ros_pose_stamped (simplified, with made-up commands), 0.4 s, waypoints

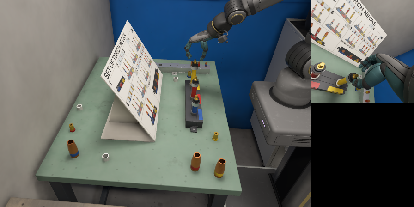R 423 -90 174, 2 -2 -100, 93 -35 3, 34, tips 13 16 105, 20 63 105, 5 62 105. Base. Camera 515 743 627, 6 -76 -64, -100 -8 0
pose: {position: {x: 0.4225, y: -0.0905, z: 0.1744}, orientation: {x: 0.823, y: 0.568, z: 0.001, w: 0.016}}
gripper: {position: 0.0343}
thumb: {thumb_x: 0.0127, thumb_y: 0.0156, thumb_z: 0.1045}
index: {index_x: 0.0202, index_y: 0.0626, index_z: 0.1055}
middle: {middle_x: 0.0051, middle_y: 0.0624, middle_z: 0.1051}
base: {forward: 0.0000, left: 0.0000, turn_left: 0.000}

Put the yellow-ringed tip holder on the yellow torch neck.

pose: {position: {x: 0.4225, y: -0.0905, z: 0.1844}, orientation: {x: 0.823, y: 0.568, z: 0.001, w: 0.015}}
gripper: {position: 0.0348}
thumb: {thumb_x: 0.0128, thumb_y: 0.0159, thumb_z: 0.1045}
index: {index_x: 0.0202, index_y: 0.0627, index_z: 0.1055}
middle: {middle_x: 0.0060, middle_y: 0.0630, middle_z: 0.1051}
base: {forward: -0.0001, left: -0.0006, turn_left: 0.000}
